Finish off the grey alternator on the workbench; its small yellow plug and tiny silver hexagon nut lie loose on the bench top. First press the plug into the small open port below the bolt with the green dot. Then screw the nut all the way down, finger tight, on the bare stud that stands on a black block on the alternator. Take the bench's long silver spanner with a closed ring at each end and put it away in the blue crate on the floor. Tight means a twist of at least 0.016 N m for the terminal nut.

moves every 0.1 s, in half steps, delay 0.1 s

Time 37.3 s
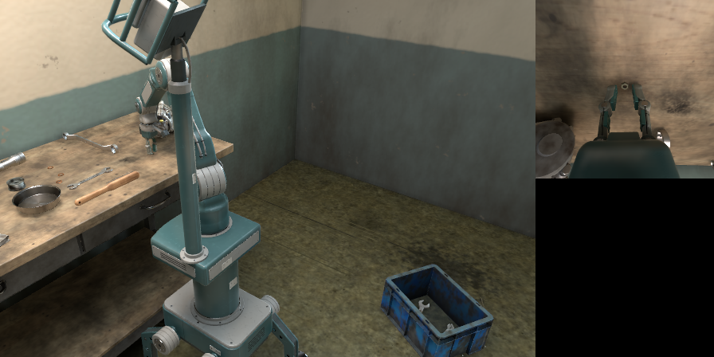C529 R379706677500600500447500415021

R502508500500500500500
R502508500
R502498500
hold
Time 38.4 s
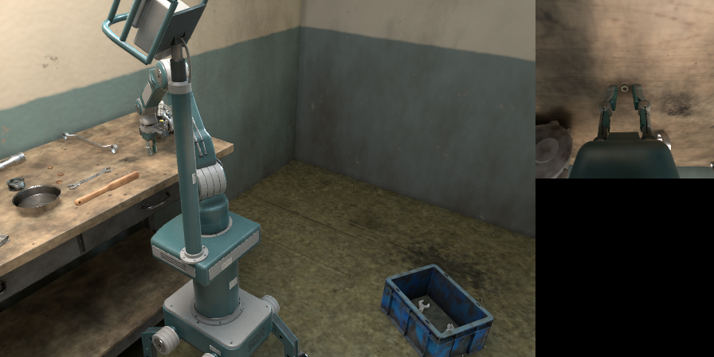C529 R379708677500600500448500415021

hold
hold
hold
hold
hold
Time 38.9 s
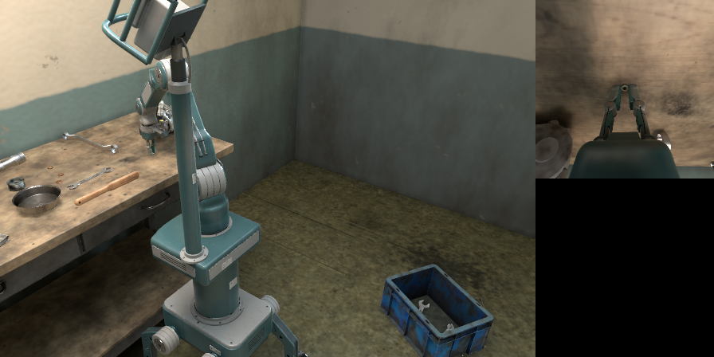C529 R379708677500600500448500415010

hold
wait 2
R500470498
R504440497500502500500
R516410489502512500500
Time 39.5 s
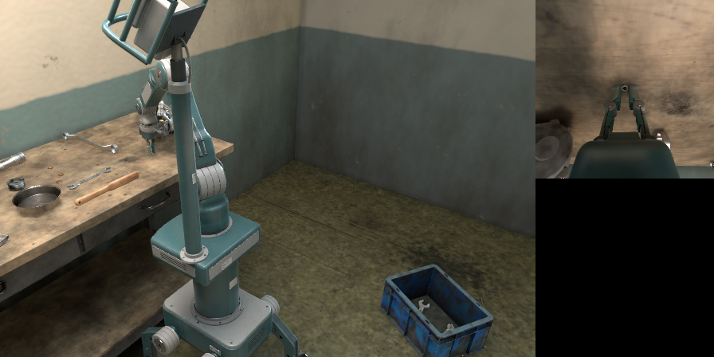C529 R378706677500600500448500415009

R531394481502526498500
R544390477501544496500
R553400479503556493500
R548414496502564491500
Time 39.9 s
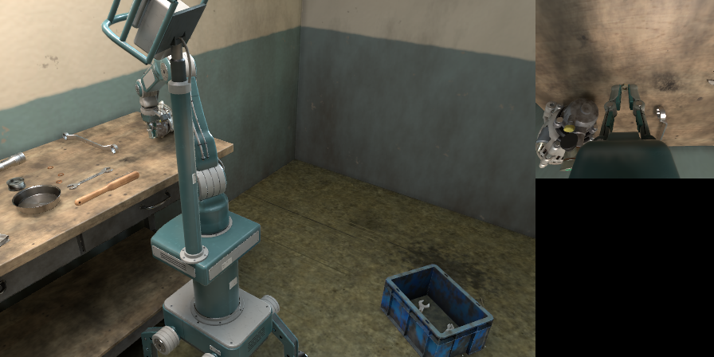C529 R384685674501600501433502426009

R538428517502566491500
R526440538505566493500
R519450551507564494500
R512458567509564494500
